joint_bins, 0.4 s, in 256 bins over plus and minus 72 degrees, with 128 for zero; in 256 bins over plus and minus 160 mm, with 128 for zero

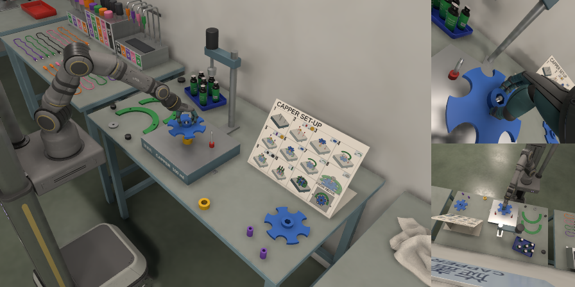R joints 52 26 29 109 -29 12 17, 507 -202 162, 1 0 -100, 94 -35 0, 35, tips 12 15 104, 20 63 105, 5 62 105. Torso joints 586. Base. Camera -267 -1204 1082, 53 56 -63, 73 -68 1

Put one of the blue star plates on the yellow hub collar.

112 136 110 129 123 116 135 65 128 128 128 128 128 128 128 128 128 128 128 128 128
